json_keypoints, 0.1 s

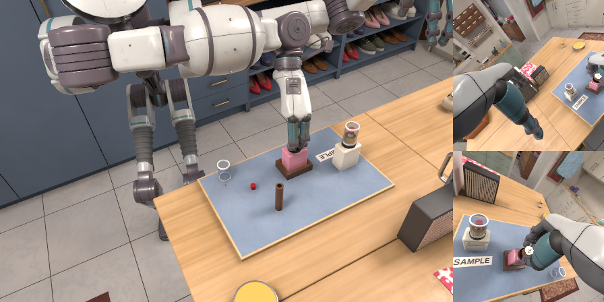R 519 417 1004, -1 -1 -100, 98 -18 0, 18, tips 22 39 153, 34 78 154, 9 78 155. L 456 700 1233, 0 0 -100, -100 0 0, 119, tips 21 14 152, 30 -130 154, 6 -130 154. Camera 1145 214 1606, -71 3 -70, 13 99 -8
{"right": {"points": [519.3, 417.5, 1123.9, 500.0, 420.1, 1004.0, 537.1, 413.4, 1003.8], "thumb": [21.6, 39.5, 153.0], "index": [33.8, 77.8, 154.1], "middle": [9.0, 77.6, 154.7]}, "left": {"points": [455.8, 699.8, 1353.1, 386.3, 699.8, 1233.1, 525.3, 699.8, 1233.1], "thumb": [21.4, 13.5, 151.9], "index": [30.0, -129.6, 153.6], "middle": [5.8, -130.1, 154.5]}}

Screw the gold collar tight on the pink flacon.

{"right": {"points": [519.3, 417.6, 1123.9, 501.1, 420.5, 1004.0, 536.0, 413.2, 1003.8], "thumb": [21.6, 39.5, 152.0], "index": [33.8, 78.8, 154.1], "middle": [9.0, 78.6, 154.7]}, "left": {"points": [456.1, 699.3, 1353.2, 386.5, 699.4, 1233.3, 525.5, 699.4, 1233.2]}}
